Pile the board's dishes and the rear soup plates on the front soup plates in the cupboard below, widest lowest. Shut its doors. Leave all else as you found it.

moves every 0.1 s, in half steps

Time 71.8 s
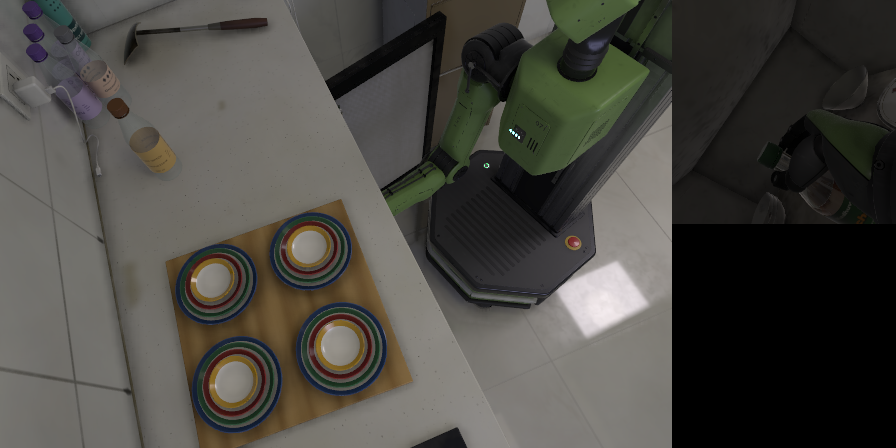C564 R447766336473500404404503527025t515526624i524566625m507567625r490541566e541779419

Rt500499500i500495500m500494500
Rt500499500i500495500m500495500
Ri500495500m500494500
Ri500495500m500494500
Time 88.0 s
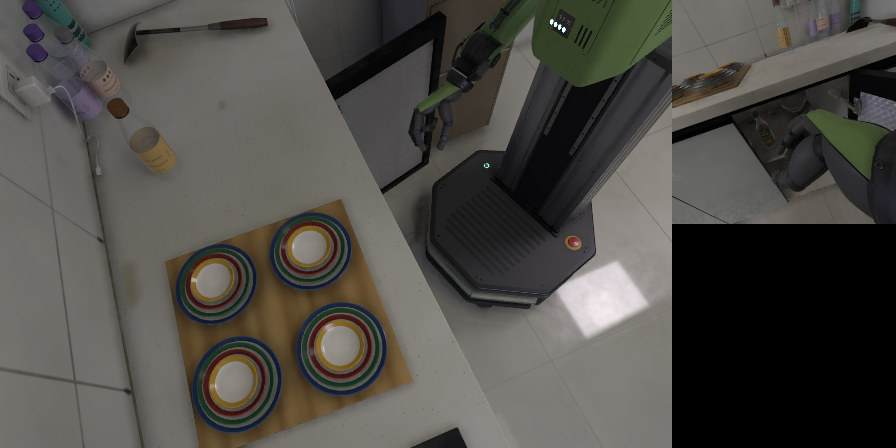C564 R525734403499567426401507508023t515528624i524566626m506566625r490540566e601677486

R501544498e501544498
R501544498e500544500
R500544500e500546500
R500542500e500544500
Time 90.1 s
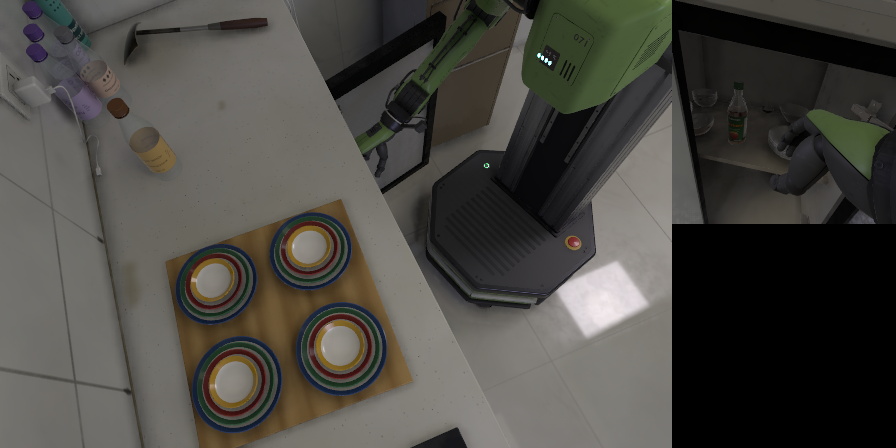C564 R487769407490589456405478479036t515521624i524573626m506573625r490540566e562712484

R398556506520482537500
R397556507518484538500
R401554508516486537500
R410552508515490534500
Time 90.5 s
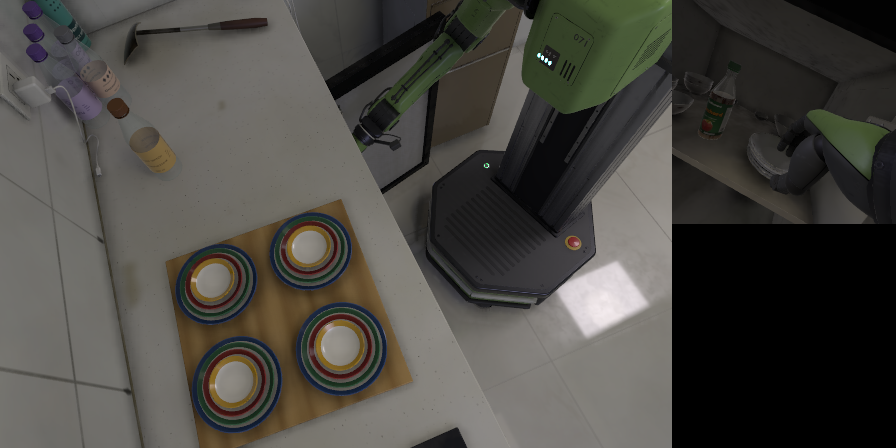C564 R465781409470589466418458462036t515521624i524573626m506573625r490540566e550718473

R426544508512492528500
R445532508509496521500
R470518504505498512500
hold
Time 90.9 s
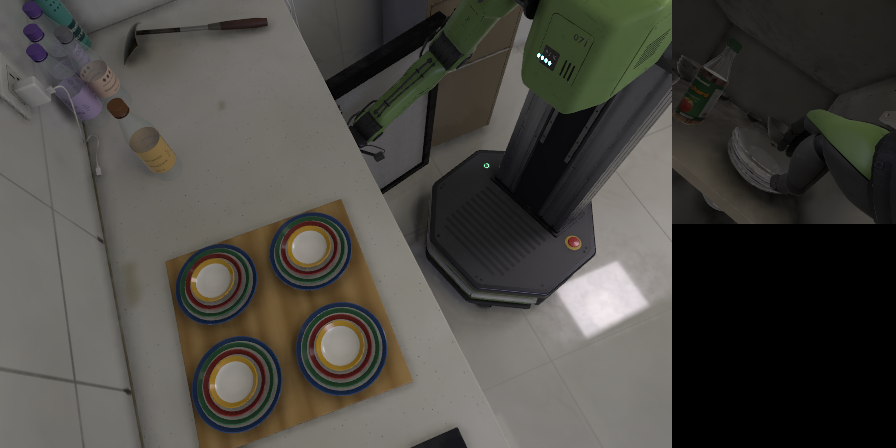C564 R450789411454584471429446455036t515521624i524573626m506573625r490540566e542721464

hold
hold
R496502484
R491502467499500502500
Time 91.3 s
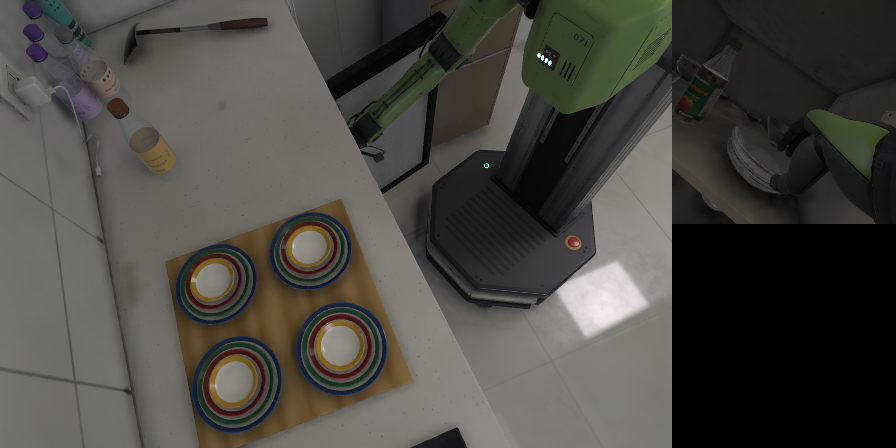C564 R449789411454584471429446455036t515521624i524573626m506573625r490540566e541722463

R489502459498500503500
R488504461498500503500
R489506471
R488508481499502502500
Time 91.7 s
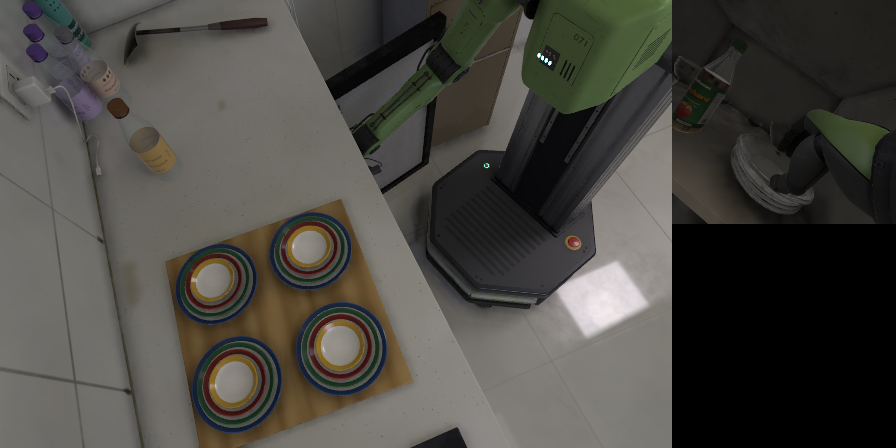C564 R447789402452582470431443456036t515521624i524573626m506573625r490540566e539724455

R489510491
R490510497
R492512498500502500500
R492512498
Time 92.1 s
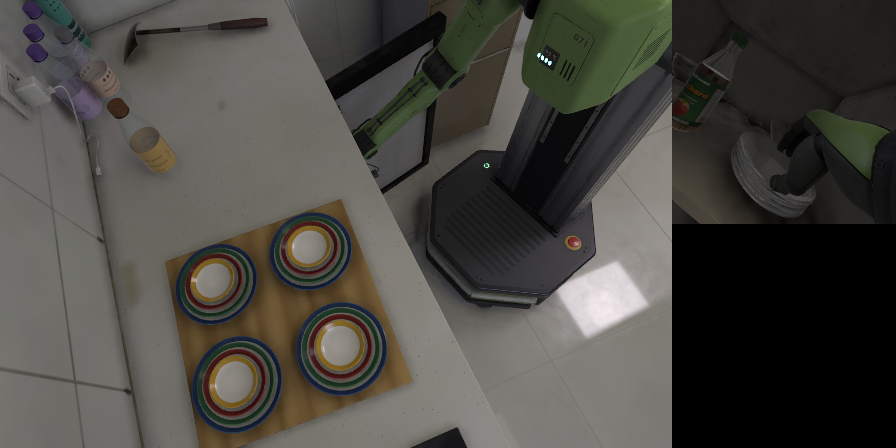C564 R445792400451582470430443457037t515521624i524573626m506573625r490540566e537724452

R495512497
R497508498
R509494505501500498500
R518480513501498498500
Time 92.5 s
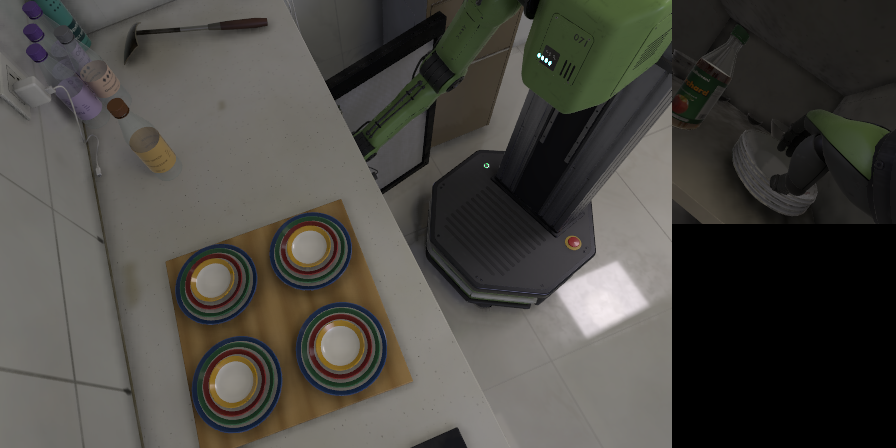C564 R444794400451582471430443457037t515521624i524573626m506573625r490540566e536724451

R525472517501496498500
R524472514
R516482509501498498500
hold
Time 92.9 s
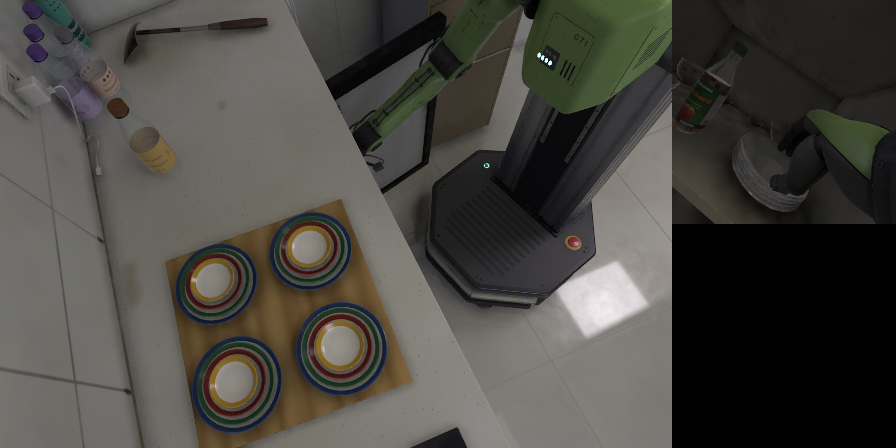C564 R449788403453583470430444455037t515521624i524573626m506573625r490540566e541723459

hold
hold
R518490497500498500500t500505500i500495500m500496500
R541478493501494498500t500506500i500494500m500495500
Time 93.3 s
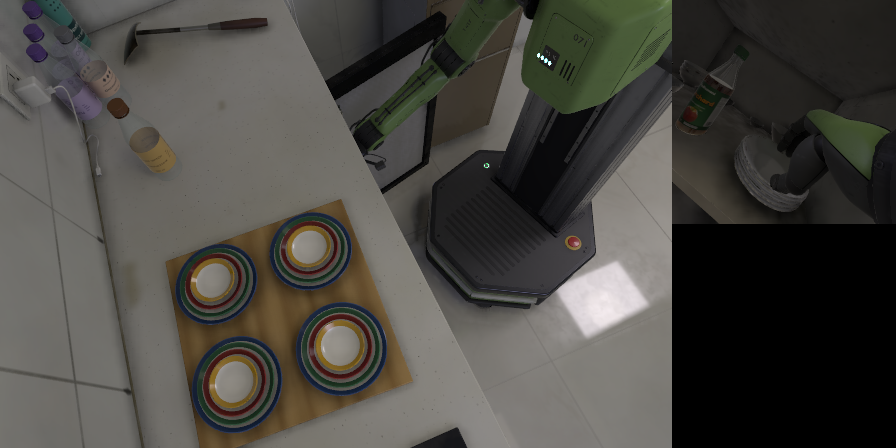C564 R452787403454583470430445454033t515523624i524570626m506571625r490540566e543723460

R561466491503492499500t500506500i500494500m500495500
R576456488501490498500t500503499i499497499m500498499
R586452487501490498500t501511497i499494498m500495498r500500498
R591450486501490498500t500502499i500498499m500498499r500500499
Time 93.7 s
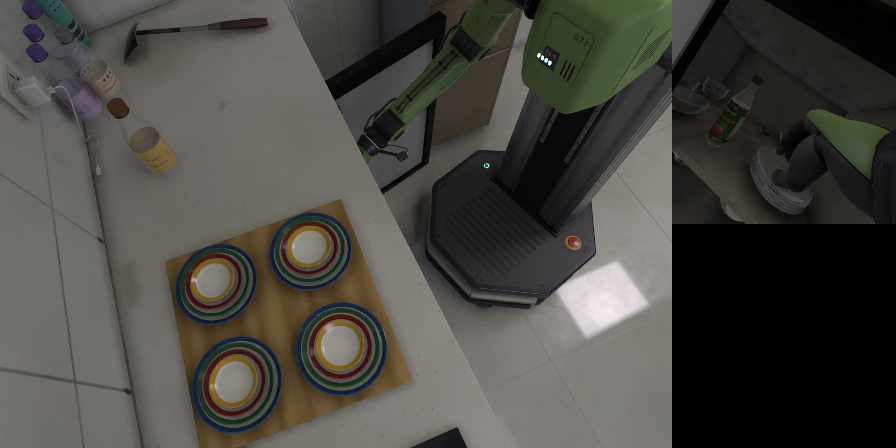C564 R468777400457585468433447448018t515531623i523564624m506566624r490540565e555721469

R591450486501490498500t501507498i500496499m500496499r500500498
R591450486501492498500t501510497i499494499m500495499r500500497
R589450486502494497500t501512497
R583452488t499492502i500504501m500503501r500500502
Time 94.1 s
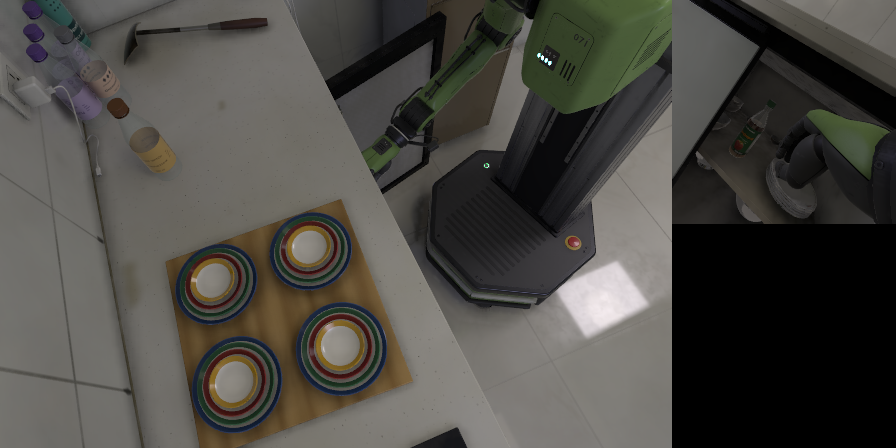C564 R487767397460586467435449444003t516541620i522558623m506561623r490540562e570717475

R567462492499498497500t499488504i501507502m500505502
R549472496
R526484499
hold
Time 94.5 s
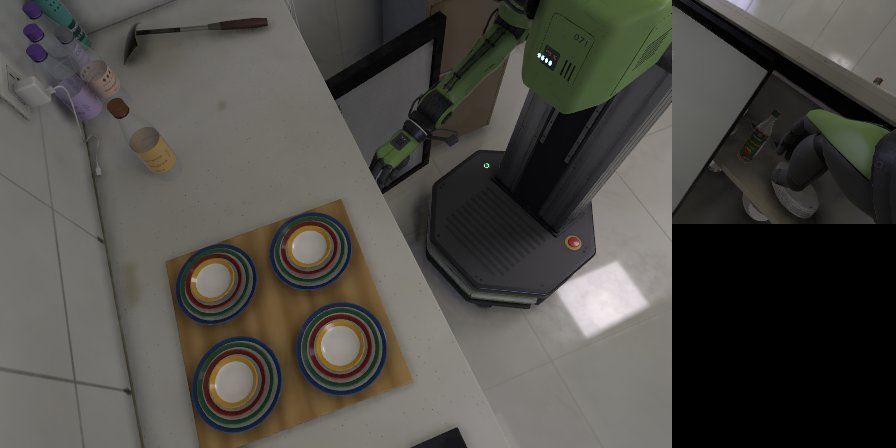C564 R496762395461586467435449444022t515529624i523565625m506566625r490540566e580714475

hold
hold
R500498500
R500492500e500492500
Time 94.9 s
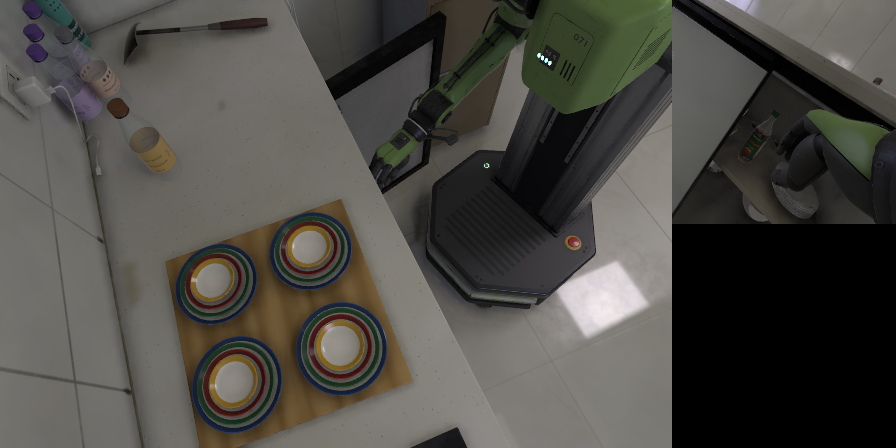C564 R496761396461586467435449444023t515528624i523565625m506566625r490540566e580714475

R500482500e500480500
R500472500e500470500
R500462500e500464500
R500454500e499458502
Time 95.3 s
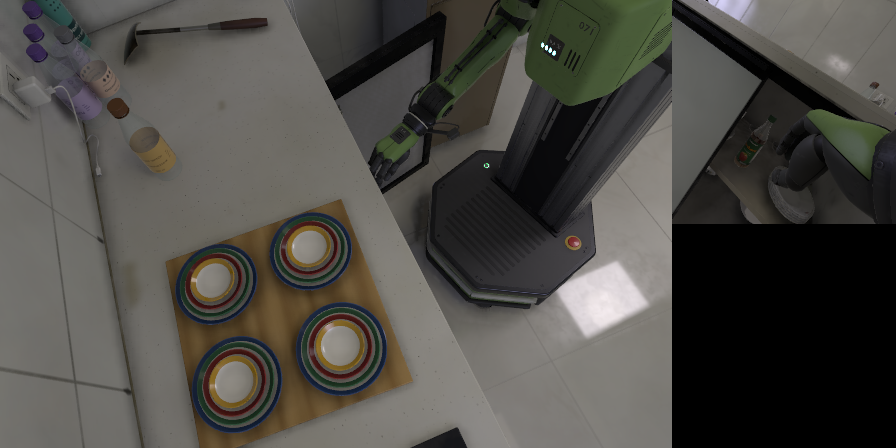C564 R496754396461586467435449444023t515528624i523565625m506566625r490540566e580708475

R500448500e498454503
R500448500e498454503
R500452500e498456503
R500460500e500458500
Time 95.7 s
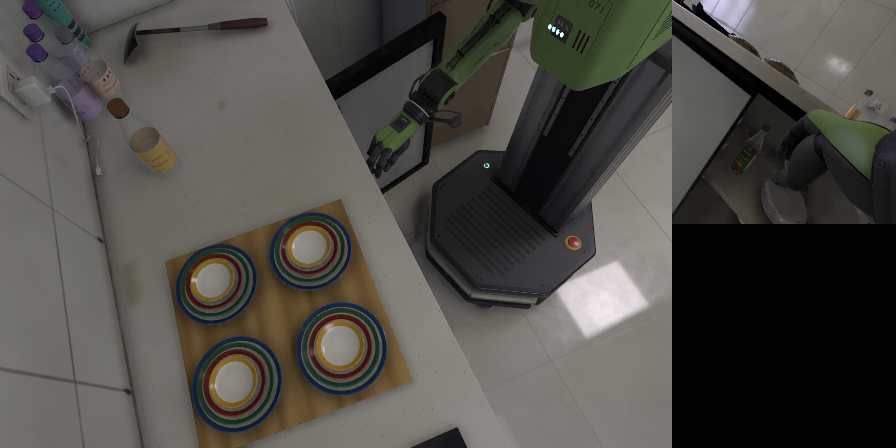C564 R496745396462586467435449444023t515528624i523565625m506566625r490540566e580698476

R500458500e500458500
R500454500e499456502
R500458500e500456500
R500458500e500458500
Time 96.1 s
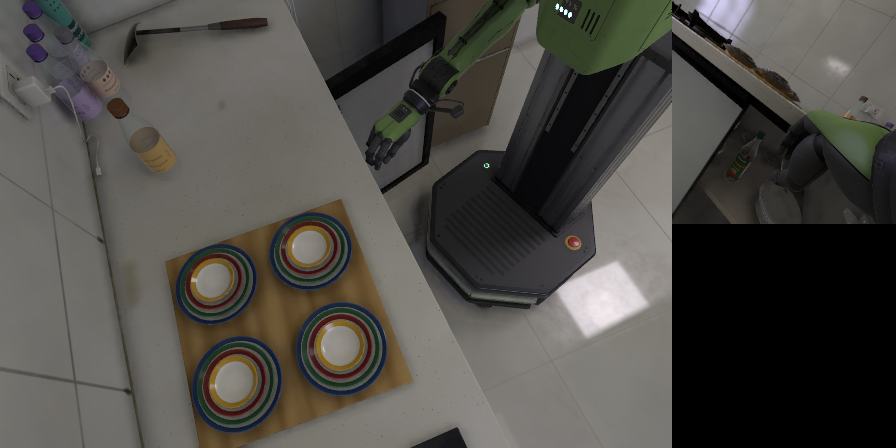C564 R496734396462586467435449444023t515528624i523565625m506566625r490540566e580689476

R500456500e500458500
R500456500e499456502
R500456500e500456500
R500456500e500456500
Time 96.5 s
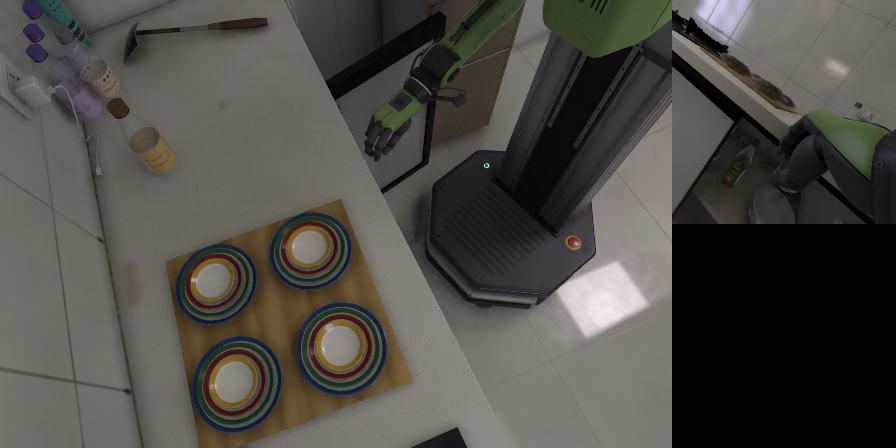C564 R496725396462586467435449444023t515528624i523565625m506566625r490540566e580679476

R500456500e500456500
R500456500e500456500
R500454500e500456500
R500454500e500456500
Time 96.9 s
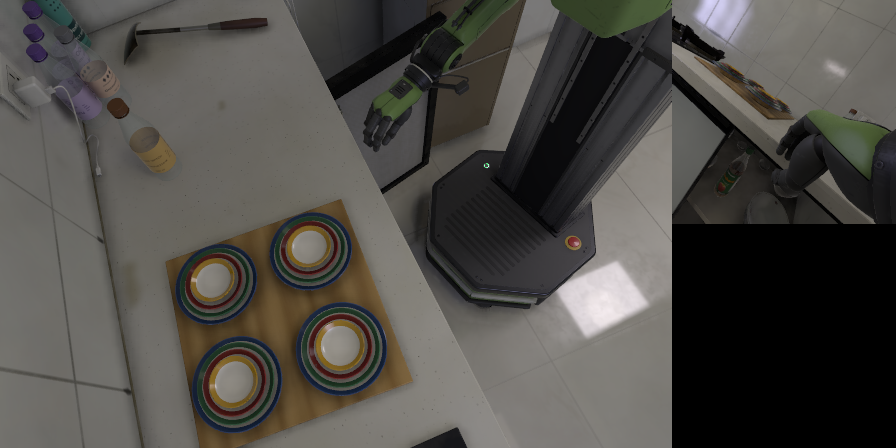C564 R496715396462586467435449444023t515528624i523565625m506566625r490540566e580670476

R500458500e500456500
R500458500e500458500
R500458500e500458500
R500460500e501458498
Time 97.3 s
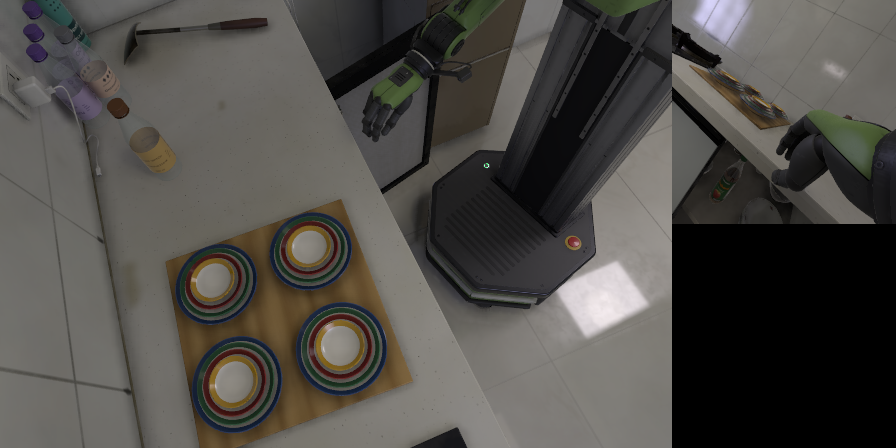C564 R496707396462586467435449444023t515528624i523565625m506566625r490540566e580660476

R500466500e502458497
R500476500e502468497
R500486500e501482498
hold
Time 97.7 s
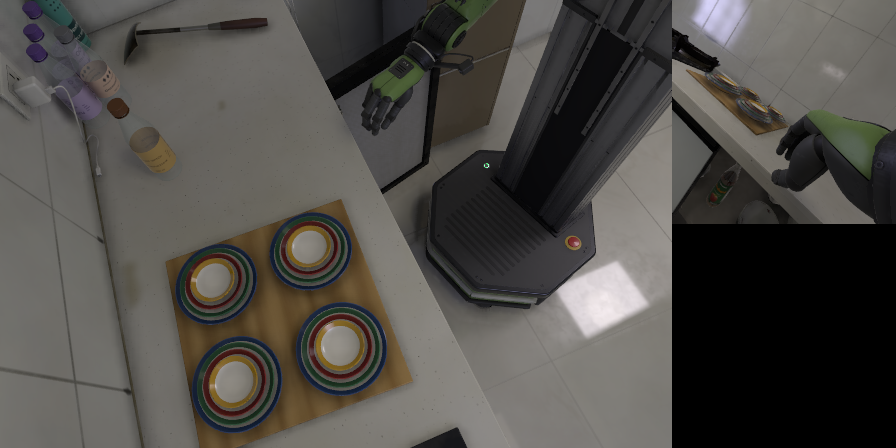C564 R496701396461586467435449444023t515528624i523565625m506566625r490540566e580653475

hold
hold
B495500506
B484500519
B471499536
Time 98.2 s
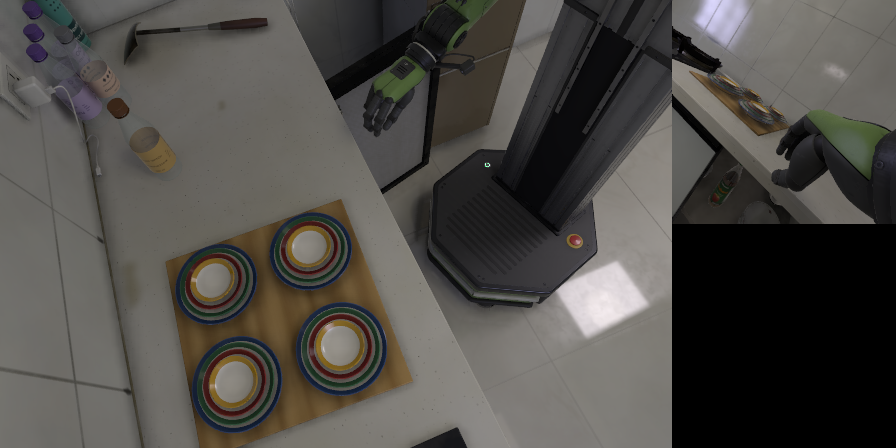C564 R498702395462586466436449442023t515528624i523565625m506566625r490540566e581653477

B459498551
R506496501 B449497561
B443497566
B443497568
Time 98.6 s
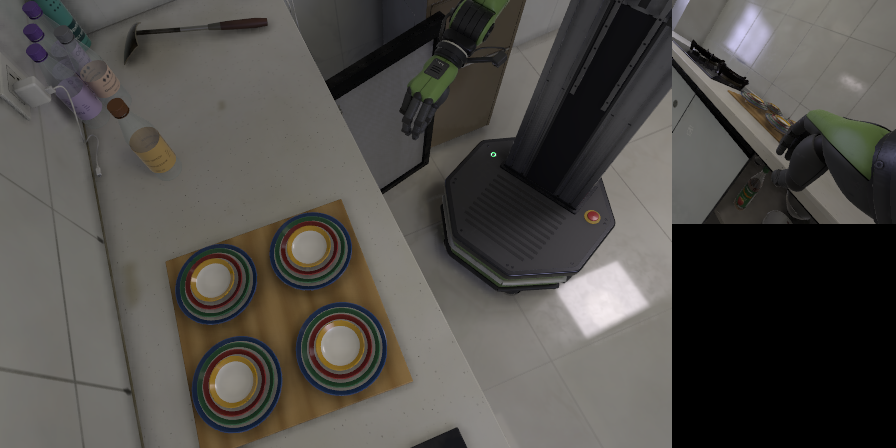C564 R515701392468586461445449434023t515528624i523565625m506566625r490540566e586653486

B446497566
B452497559
B461498546
B474499531
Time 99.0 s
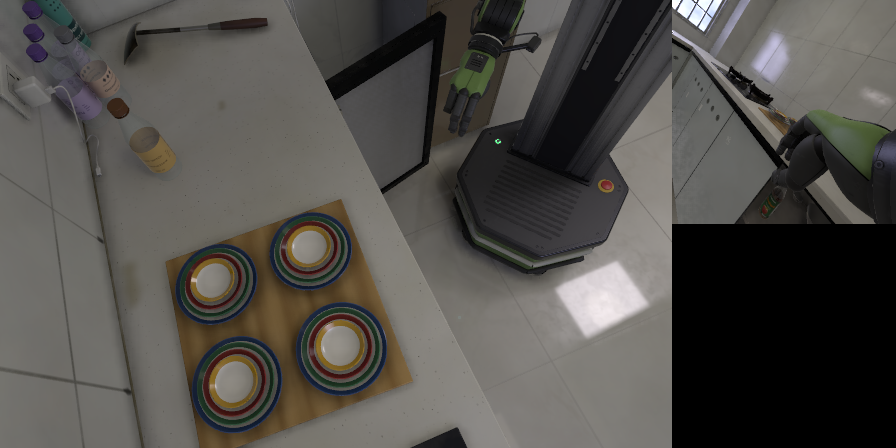C564 R539701393476586455460449424023t515528624i524565625m506566625r490540566e588653497

R497500498 B488499514
B502500509
B515500518
B527500536
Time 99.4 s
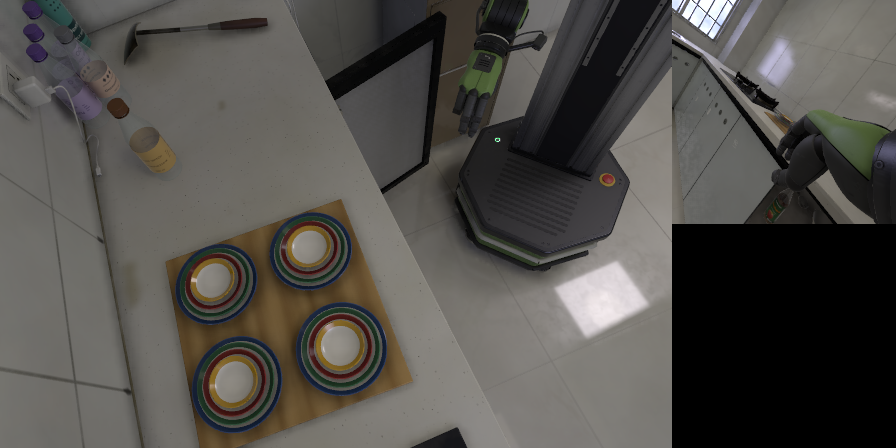C564 R541701390478586454463449422023t515528624i523565625m506566625r490540566e586653496

B537501552
R500502496502500501500 B544502564
B549503570
B551503572
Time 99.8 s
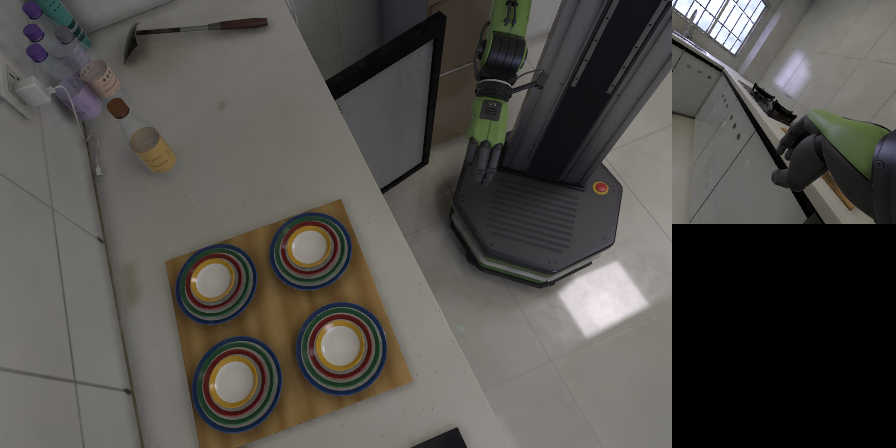C564 R543701363485586451475449418023t515528624i524565625m506566625r490540566e570653472

B550503570
B546503565
B539502555
B530502541
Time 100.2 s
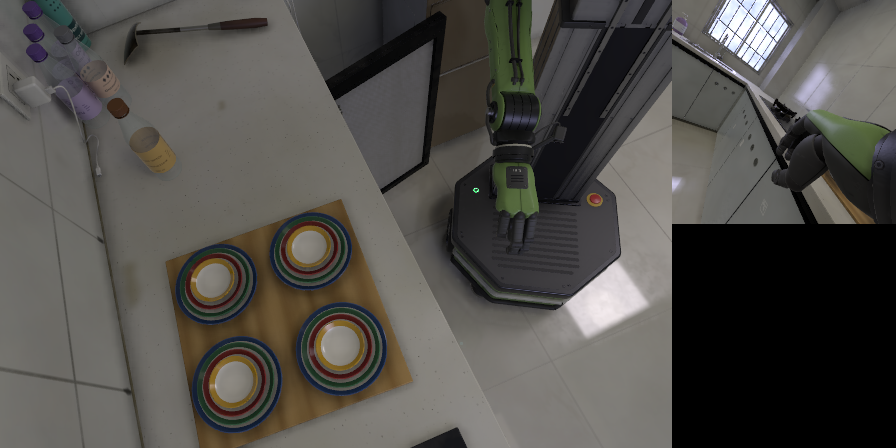C564 R553701329495586450492449414023t515528624i524565625m506566625r490540566e558653442

B519501526
R500498504 B509501509
B509500490
B520500473
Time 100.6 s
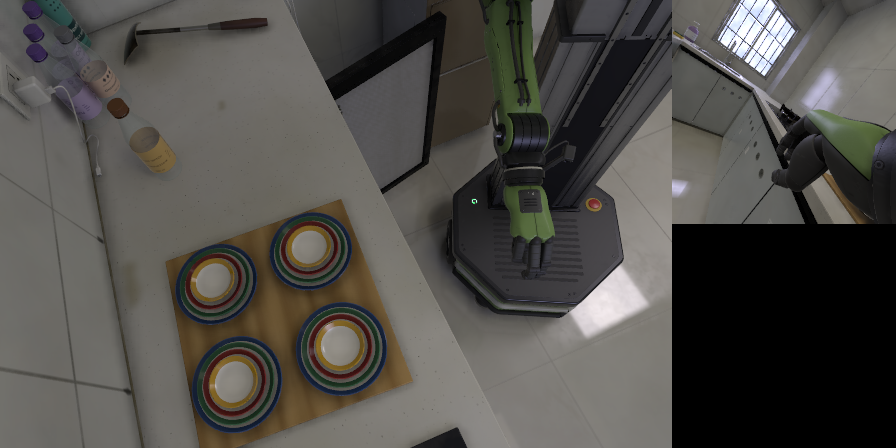C564 R557701318498586449497449414023t515528624i524565625m506566625r490540566e556653434

R498500499 B535499457
B547498445
B555497436
B559497431
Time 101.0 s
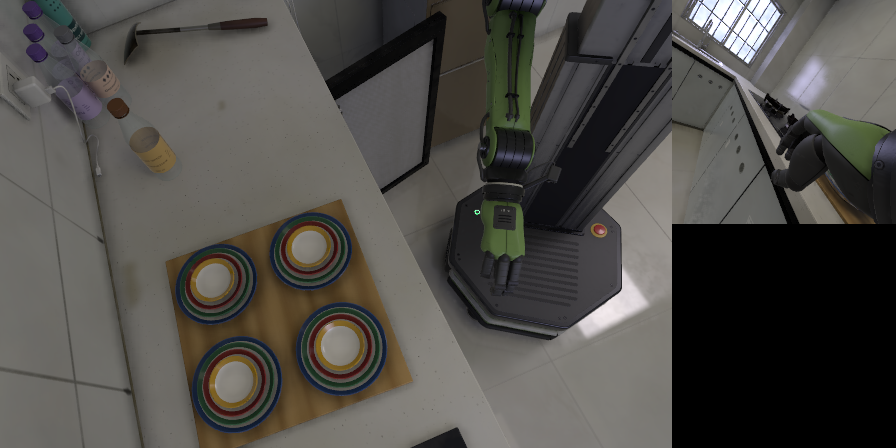C564 R542701309490586450484449415023t515528624i524565625m506566625r490540566e558653424

B559497431
B556497434
B549497442
B539498454
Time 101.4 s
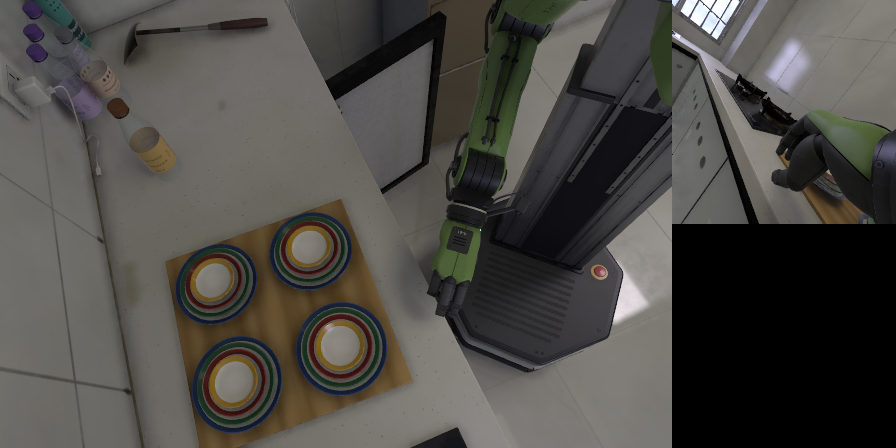C564 R520701301481586453468449420023t515528624i524565625m506566625r490540566e559653411

B526499470
B512500486
hold
hold
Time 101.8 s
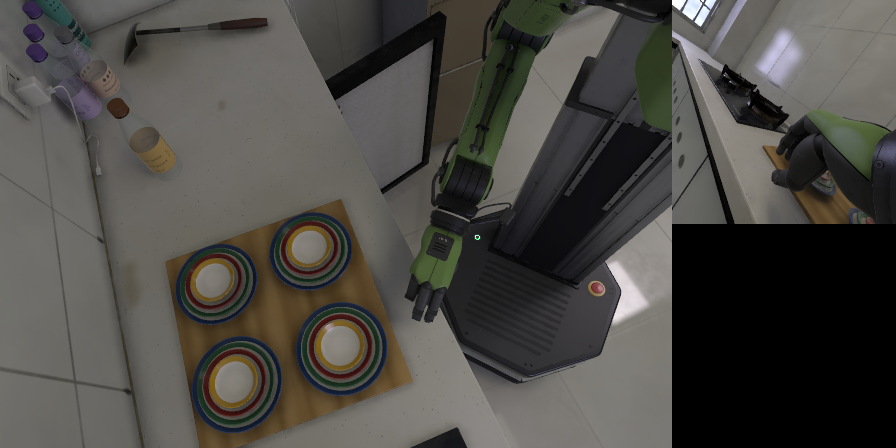C564 R513701300478586454463449422023t515528624i524565625m506566625r490540566e558653407

hold
hold
hold
hold
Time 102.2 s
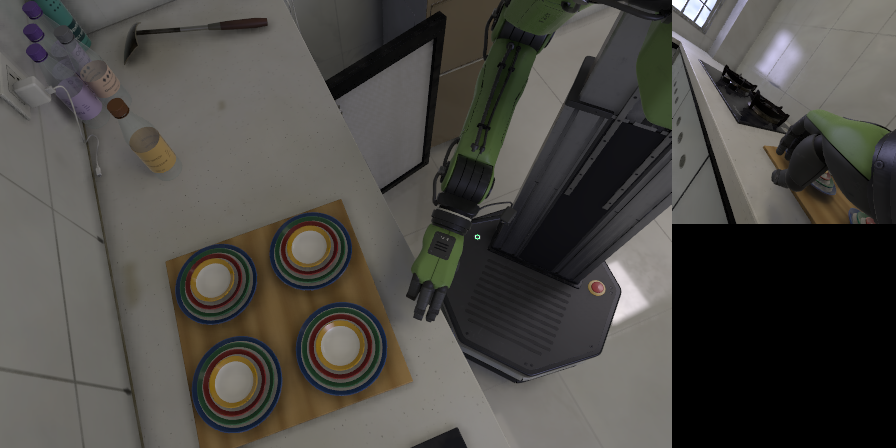C564 R514701300478586454463449422023t515528624i524565625m506566625r490540566e559653407

hold
R485486510503496499500
R467474521506492497500
R452468532506488497500
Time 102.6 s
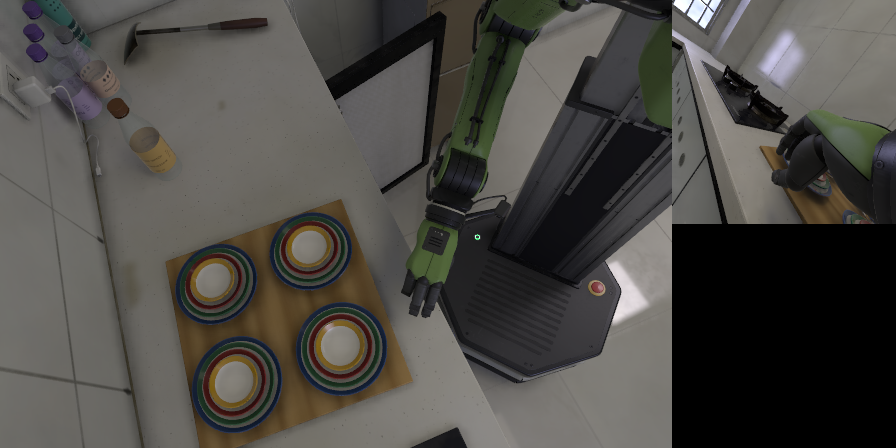C564 R511698303480587455465451420023t515528624i524565625m506566625r490540566e550651411

R443466534506482497500
R441470535505476499500
R441478531503470499500
R439486530500464500500
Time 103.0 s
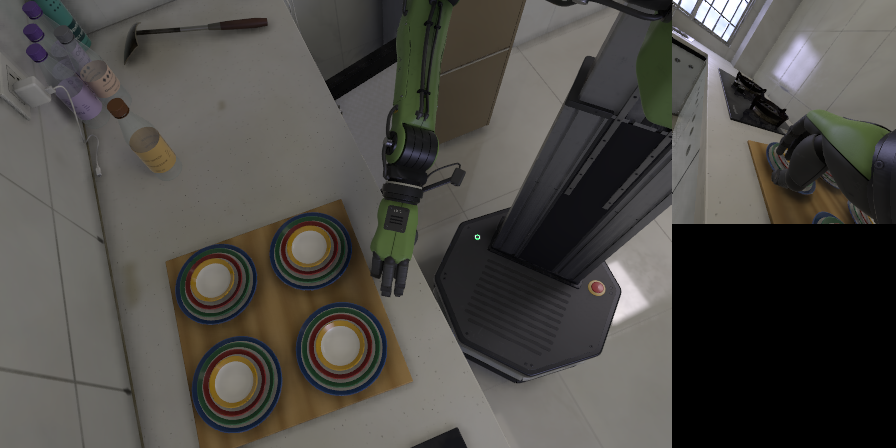C564 R499692310490589456479455413023t515528624i524565625m506566625r490540566e518632419

R435490532500460500500
R432490535500462500500
R425490538500466500500
R419490541499474502500
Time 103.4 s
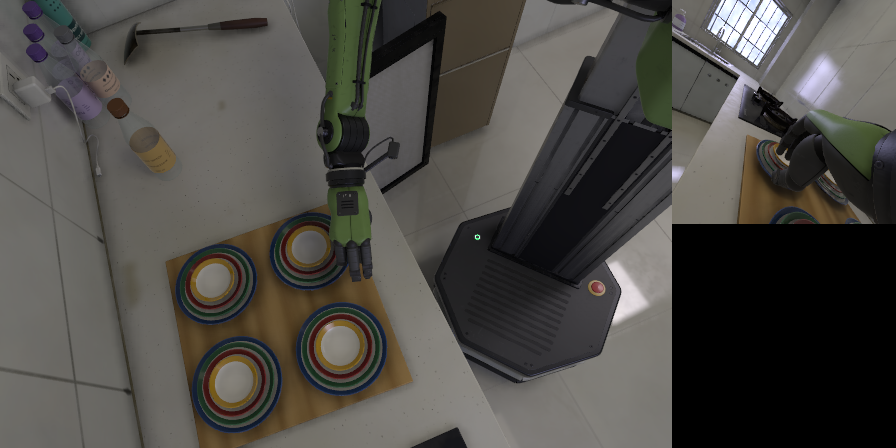C564 R484690317503589455504455411023t515528624i524565625m506566625r490540566e496613414

R414488545497482501500
R417488544497490501500
R421488542
R436490535500502500500
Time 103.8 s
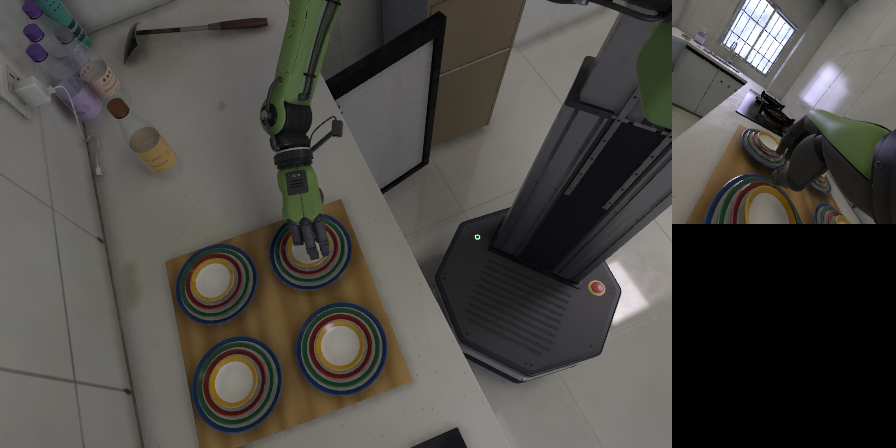C564 R468688326506589454512453412023t515528624i524565625m506566625r490540566e489606410

R453494526500504500500
R476496514
R491498504
R500500500
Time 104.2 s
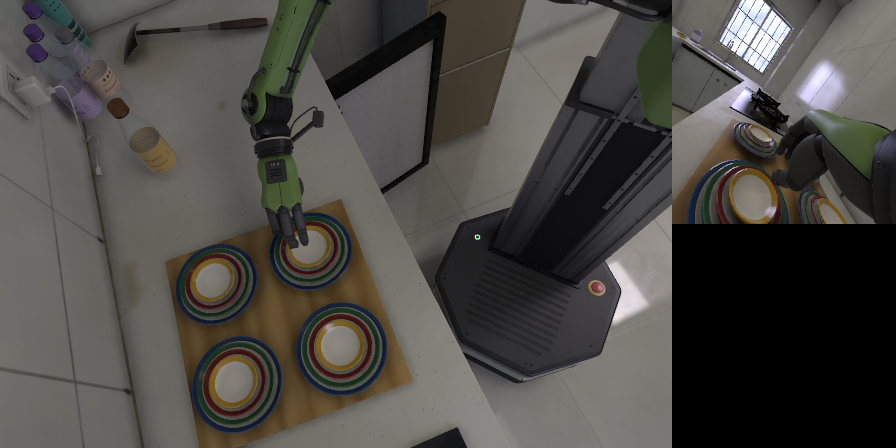C564 R459686330506588454511453412023t515528624i524565625m506566625r490540566e488606409

hold
hold
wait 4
R501510478500514500500
R502518457500528500500
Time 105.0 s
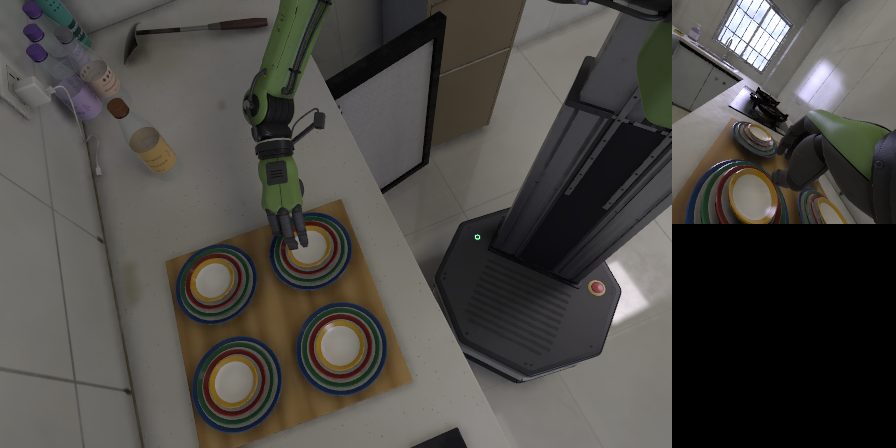C564 R459687329504589454507453412023t515528624i524565625m506566625r490540566e489607409

R500522444500538500500
R499524442500544500500
R498526443499546502500
R497528452499544502500
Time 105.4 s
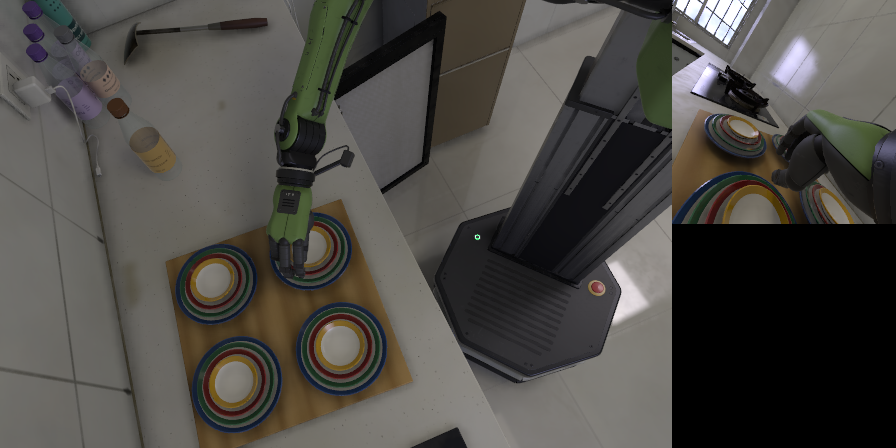C564 R459693317490588454480453414023t515528624i524565625m506566625r490540566e497620411

R500530472500532500500
R501530491500520500500
R499522506500506500500
R500512516500496500500
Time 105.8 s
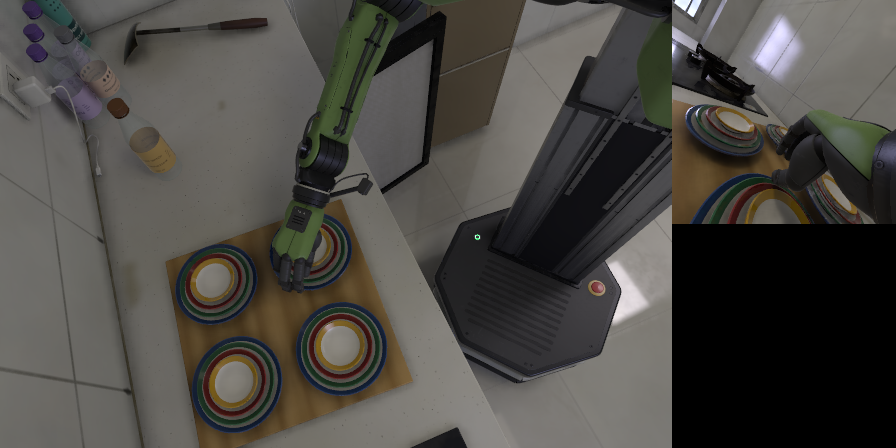C564 R458698314483588457466453418023t515528624i524565625m506566625r490540566e504630410

R502508520500492500500
R504506521500492500500
R503506523500492500500
R503506523500492500500t499498500
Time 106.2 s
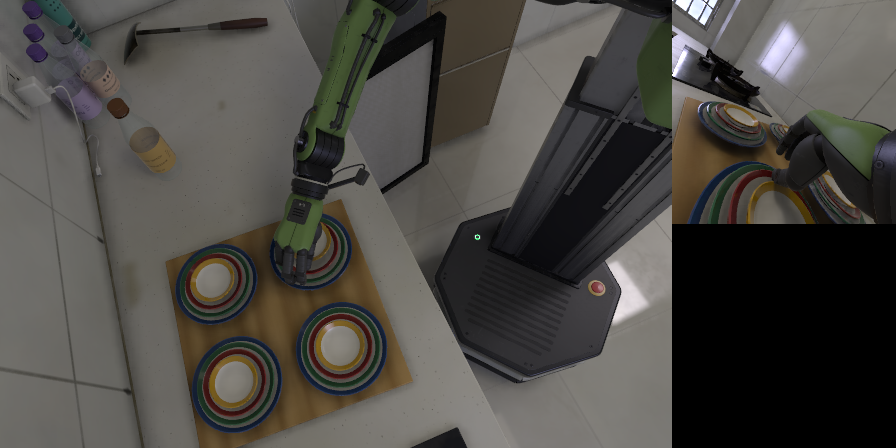C564 R459699318485588456471453417021t516529624i524565625m506566625r490540566e503628411

R503506523500492500500
R504502521500490500500
R503484511500484500500
R501464505500478500500
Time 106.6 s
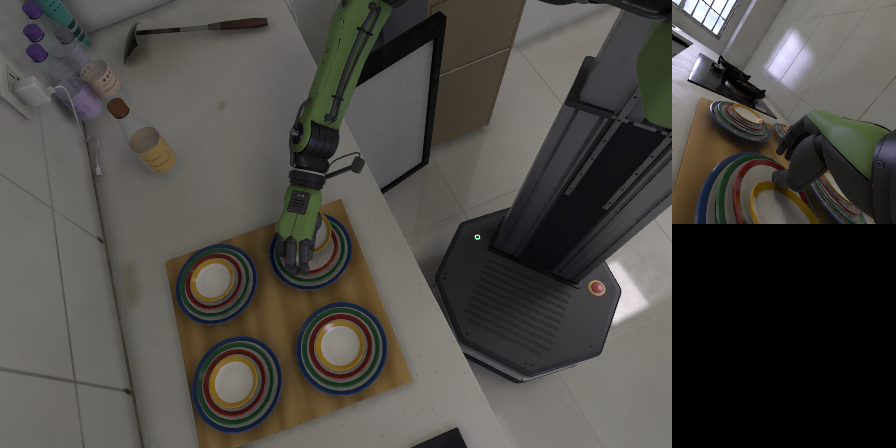C564 R460700322488588455477453415022t515528624i524565625m506566625r490540566e501624412

R503454511497468501500
R507452525495458501500
R508462542496458500500
R508472555494462499500
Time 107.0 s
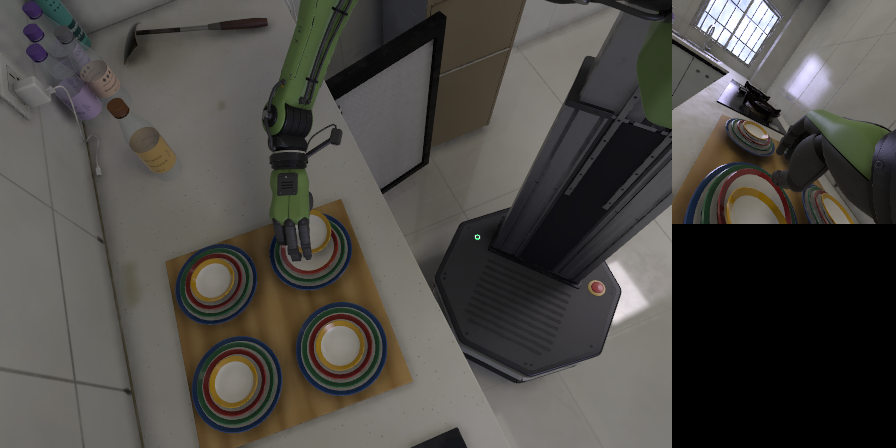C564 R461690327501587451503451413023t515527624i524565625m506566625r490540566e493612411

R510482568492468498500
R511490573492474498500
R511494566494480499500
R508496551496488500500
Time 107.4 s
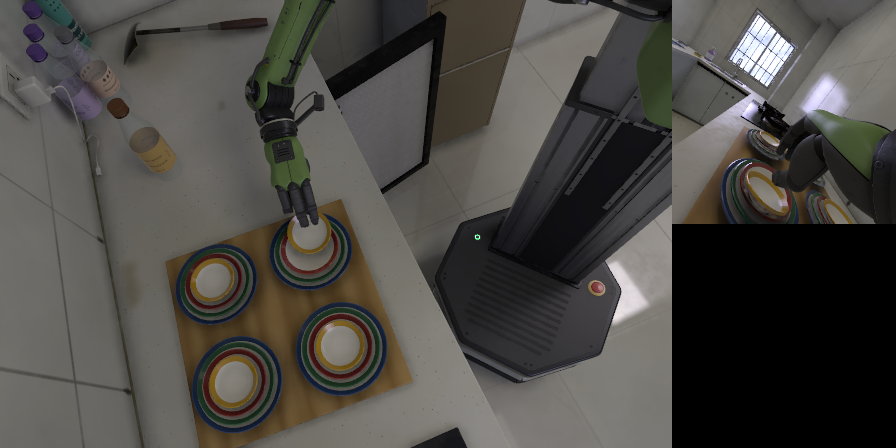C564 R463687342512584448519446418023t515527624i524565625m506566625r490540566e491608411

R506498526498494499500
hold
hold
hold
